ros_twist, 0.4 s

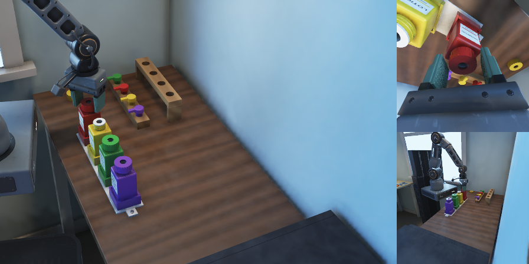R 330 117 889, 1 1 -100, -83 56 0, 56. Base. Camera 345 -1092 1728, 19 76 -62, 98 -20 5

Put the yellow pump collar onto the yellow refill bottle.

twist: {linear: {x: 0.000, y: 0.000, z: 0.040}, angular: {x: -0.02, y: -0.01, z: 0.02}}
gripper: {position: 0.060}
cmd_vel: {linear: {x: 0.000, y: 0.000}, angular: {z: 0.000}}
